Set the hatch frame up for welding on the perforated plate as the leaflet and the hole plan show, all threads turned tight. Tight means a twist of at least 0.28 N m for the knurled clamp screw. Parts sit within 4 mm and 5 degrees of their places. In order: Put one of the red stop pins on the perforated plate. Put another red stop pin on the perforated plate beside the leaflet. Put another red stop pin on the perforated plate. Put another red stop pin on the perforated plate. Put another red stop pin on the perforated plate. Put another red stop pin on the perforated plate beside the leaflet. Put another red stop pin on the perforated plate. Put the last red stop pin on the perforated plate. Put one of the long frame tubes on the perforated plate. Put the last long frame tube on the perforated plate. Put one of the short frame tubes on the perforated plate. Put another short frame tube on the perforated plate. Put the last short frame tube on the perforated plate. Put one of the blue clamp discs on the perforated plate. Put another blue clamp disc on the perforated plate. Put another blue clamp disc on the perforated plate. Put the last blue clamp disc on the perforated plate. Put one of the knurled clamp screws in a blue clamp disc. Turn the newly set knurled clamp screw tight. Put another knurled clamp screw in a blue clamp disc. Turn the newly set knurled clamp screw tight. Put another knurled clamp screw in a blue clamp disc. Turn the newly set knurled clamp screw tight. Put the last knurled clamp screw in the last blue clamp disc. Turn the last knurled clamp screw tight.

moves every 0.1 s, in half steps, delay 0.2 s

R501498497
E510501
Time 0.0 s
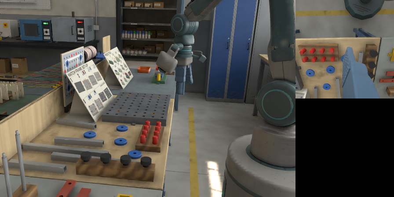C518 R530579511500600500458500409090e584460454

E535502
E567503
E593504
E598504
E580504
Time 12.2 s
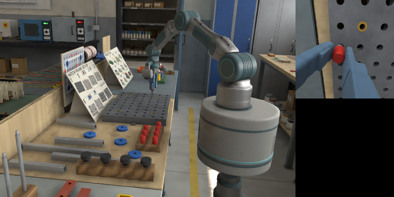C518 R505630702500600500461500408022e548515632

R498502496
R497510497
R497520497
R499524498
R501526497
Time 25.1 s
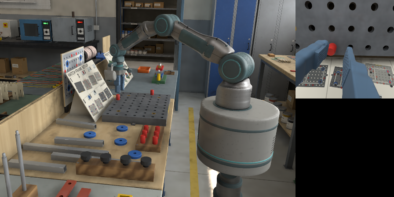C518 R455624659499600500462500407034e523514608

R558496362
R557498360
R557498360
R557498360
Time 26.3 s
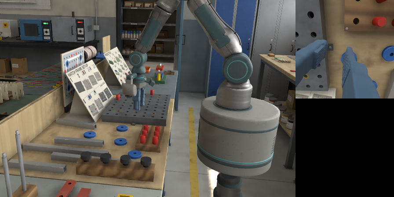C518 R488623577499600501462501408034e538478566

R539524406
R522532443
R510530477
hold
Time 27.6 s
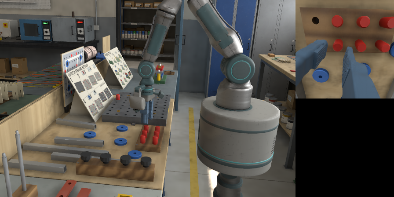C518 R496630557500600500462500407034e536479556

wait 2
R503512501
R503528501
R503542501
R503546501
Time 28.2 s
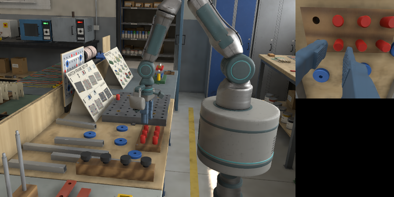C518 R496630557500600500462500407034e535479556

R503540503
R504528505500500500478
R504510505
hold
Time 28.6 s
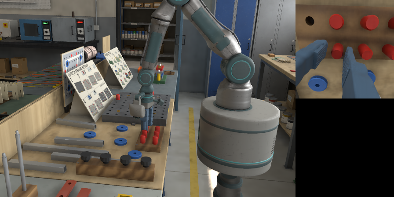C518 R496640558500600500462500407034e526486557

hold
R503498501
hold
R503494501
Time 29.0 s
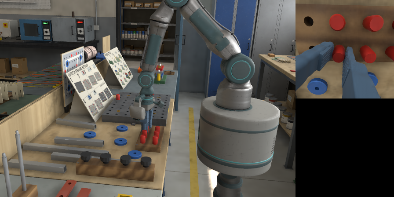C518 R496641558500600500462500407022e526486557

R503476501
R501456502
R502440506
R503440518
R504450552
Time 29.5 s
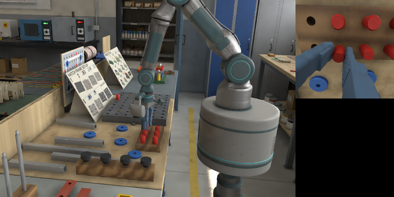C518 R496637558500600500462500407022e529484557

R505464587
R506480614
R506488627
R509494634
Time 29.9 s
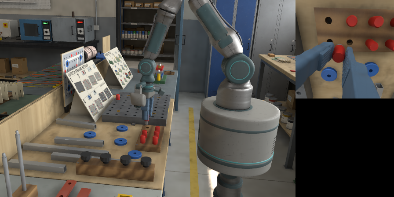C518 R497627570500600499462499407022e538477566

R508496637
R509498639
R507498640
R508498637
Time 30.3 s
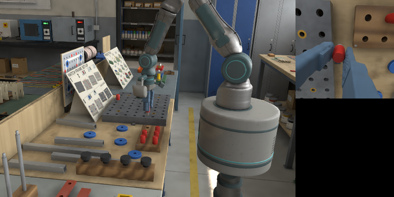C518 R498626593500600499462499407022e540478577

R506498638
R506498638
R506498638
R508498637
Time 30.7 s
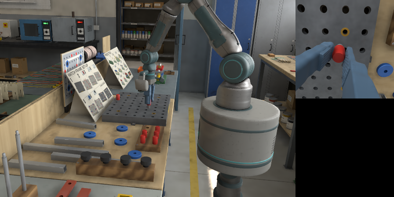C518 R499626624500600499462499407022e543484595

R508498635
R506498636
R506500631
R505504619
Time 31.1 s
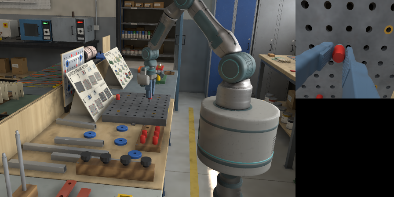C518 R501626652500600499462499408022e545491609

R504506600
R503510566
R501512534
R499508509
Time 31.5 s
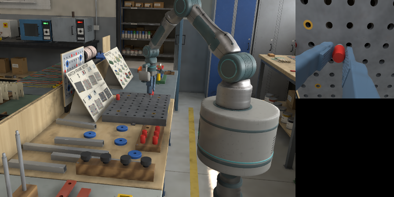C518 R502627673500600499462499407022e546499618

R500502500
hold
hold
hold
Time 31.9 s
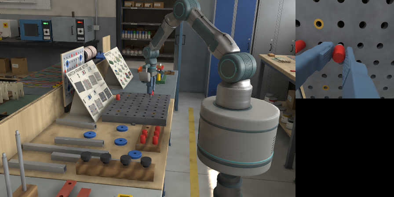C518 R502629677500600500462500407022e545502621

hold
hold
R500494496
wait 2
R500496496
hold
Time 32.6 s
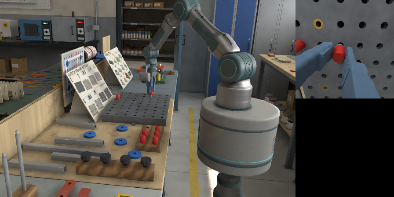C518 R502629677500600500462500407022e545502620

hold
R501508497
R501518497
R501526497
R499524498
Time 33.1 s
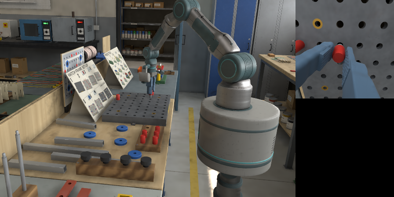C518 R502631677500600500462500407022e545502620

R501522497
R501520497
R501512497
hold
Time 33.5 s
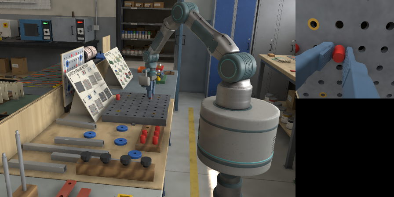C518 R501636677500600500462500407022e544505622

hold
R501498497500500500510
R501498497500500500509
hold
hold
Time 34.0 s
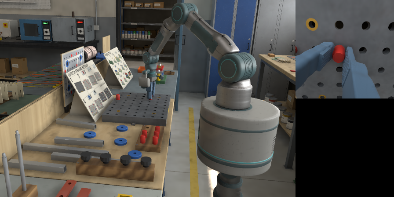C518 R501638677500600500462500407028e543507623

hold
R500494496
R500488494
R500470494
R501450493
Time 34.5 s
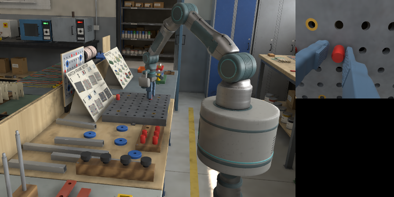C518 R501637677500600500462500407031e543506623

R502436478
R504436451500500500503
R506450413
R510468381
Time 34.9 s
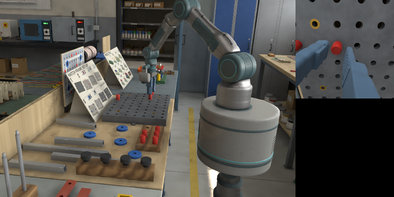C518 R501627672500600500462500407031e546498617

R512484359
R511492353
R510498351
R512498350
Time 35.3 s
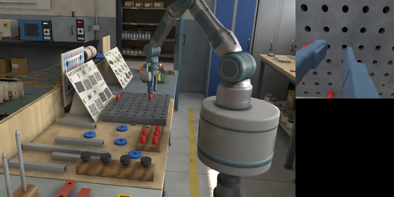C518 R503622647500600501462501407034e547485603

R512498350
R512498350
R510498351
R510498351
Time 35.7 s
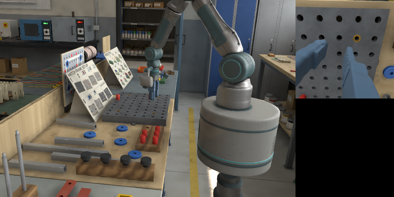C518 R505623618500600501462501408034e547478588

R512498350
R512500350
R512500350498500501500
R511502353
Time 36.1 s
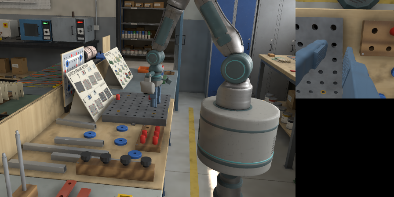C518 R507623588500600501462501408034e547473573

R509510364
R510520381
R506530420
R504532457
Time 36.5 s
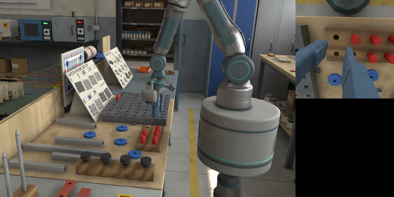C518 R509625561500600502462501408034e545472558

R501522487
R501508497
R502500499
hold
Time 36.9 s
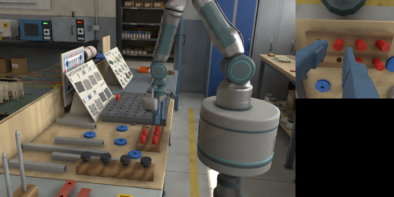C518 R509630556500600501462501408034e541475555

hold
hold
hold
R503498503
R504498505
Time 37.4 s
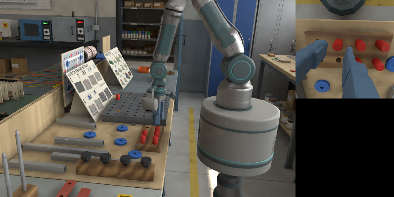C518 R509630555500600500462500408034e540475555

hold
hold
hold
R502512499
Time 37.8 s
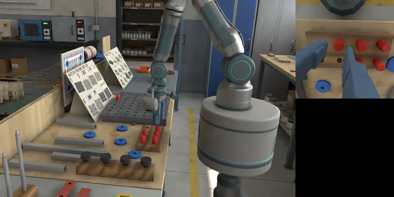C518 R510630556500600500462500408034e540475555

R503528501
R503544501
R503546501
R503538503
R504526505500500500478
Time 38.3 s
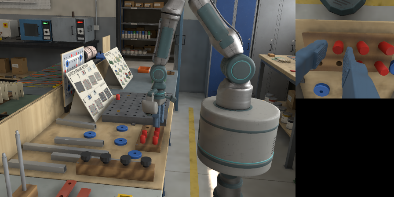C518 R510636556500600500462500408034e533481555

R504512505
hold
hold
R503494501
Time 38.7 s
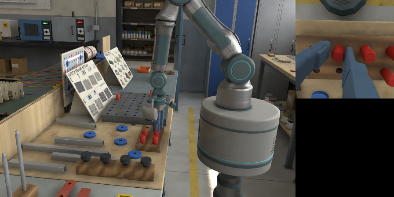C518 R510641557500600500462500408023e529484556

R503476501
R503454501
R503428507
R505412517
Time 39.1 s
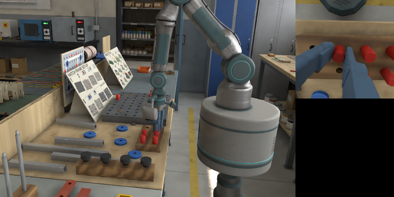C518 R510639557500600500462500408022e533481556

R507416549
R514434581
R517460610
R517478627
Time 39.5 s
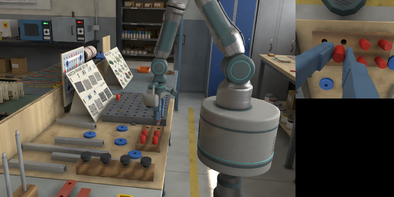C518 R511623563500600500462500407022e549470561

R520490634
R520496639
R522498640
R520498641
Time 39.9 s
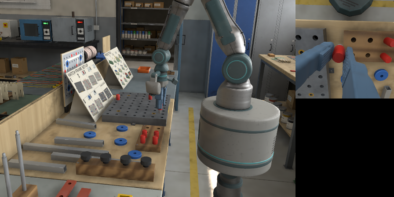C518 R514619587500600499462499407022e554470574

R522498640
R522498638
R522500638
R520500639
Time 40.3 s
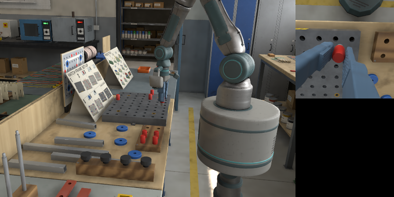C518 R518619615500600499462499407022e556473588

R520500639
R520500639
R521502636
R520508632
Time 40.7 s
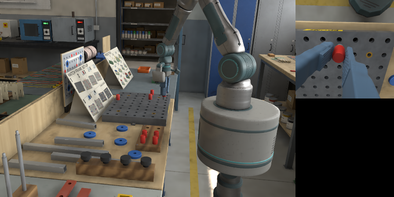C518 R522619643500600499462499408022e558478602

R519522620
R515538600
R509546563
R504544531
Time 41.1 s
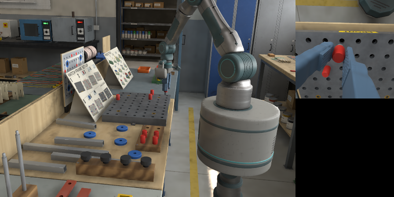C518 R526622668500600499462499408022e559488616

R501526508
R502510499
hold
hold
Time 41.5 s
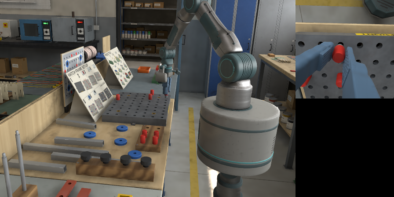C518 R526629674500600500462500408022e558493620

hold
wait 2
R500496496
hold
R500496496
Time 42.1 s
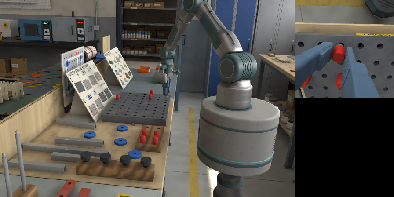C518 R526630674500600500462500408022e558493620

hold
hold
R501506497
R501518497
R501526497498500501500
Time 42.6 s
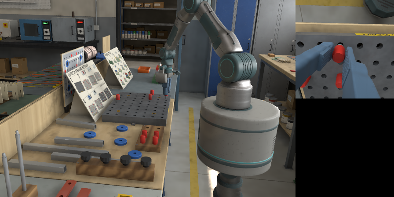C518 R526630674500600500462500408022e558493620

R501524497
R501522497501500502500
R501520497
R501512497
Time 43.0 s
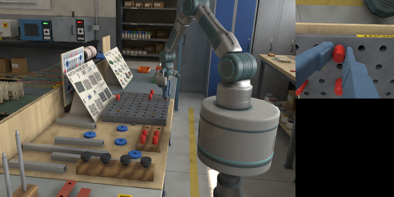C518 R526635674500600499462499408022e557496623

R501504497
hold
hold
R501498497500500500510
R501498497500500500509
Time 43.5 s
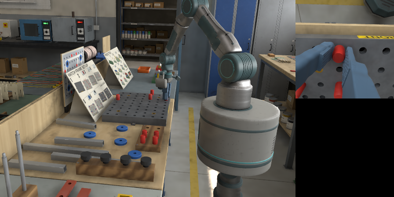C518 R526638674499600500462500408022e556498624

hold
hold
R501496497
R500494496
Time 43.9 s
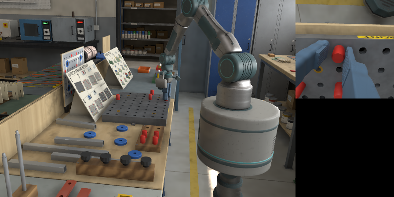C518 R526638674500600500462500408031e556498624

R500482494
R500460496
R497448488
R496448474
R487462441500500500503
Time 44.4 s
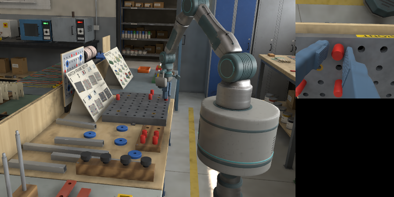C518 R526633674499600500462500408031e557494621

R477472406
R470484374
R468492360
R468496353
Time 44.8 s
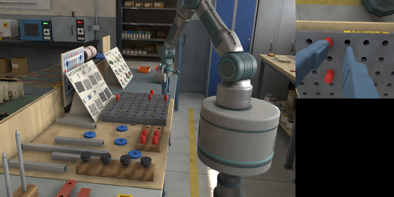C518 R524627663499600500462500408034e557488614

R466498354
R466498354
R465498352
R465498352
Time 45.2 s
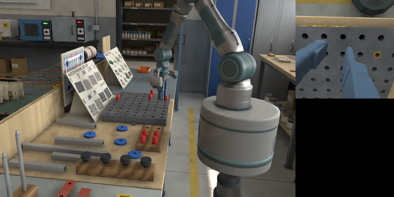C518 R516626632500600501462501408034e551479596

R465498352
R465498352
R465498352
R466498354
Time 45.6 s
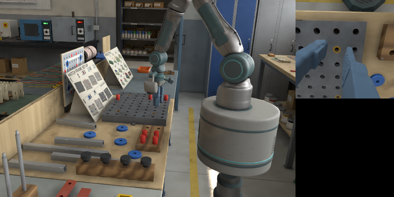C518 R510626606500600501462501408034e546476584

R466498354498500501500
R466500354
R466500354
R468502364
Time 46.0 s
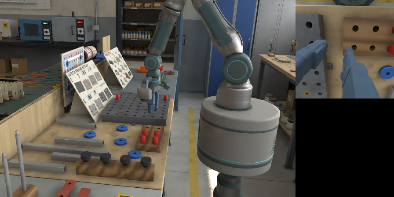C518 R503626578500600502462501408034e542475567

R472504380
R481510411
R490516448
R496516480
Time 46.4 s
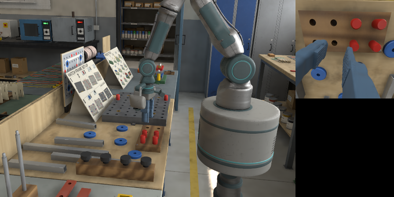C518 R496627548500600502462501408034e537477549

R498508494
hold
hold
R503498501
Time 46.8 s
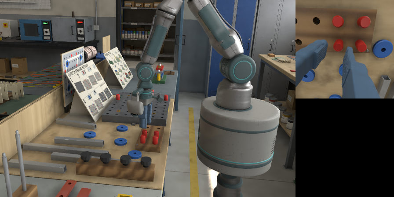C518 R494630543500600501462500408034e535479547

hold
hold
R503498503
R504498505
hold
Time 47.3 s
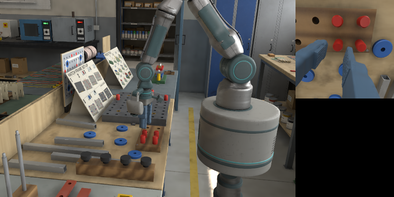C518 R494630543500600500462500408034e535479548

hold
hold
R503512501
R501528502
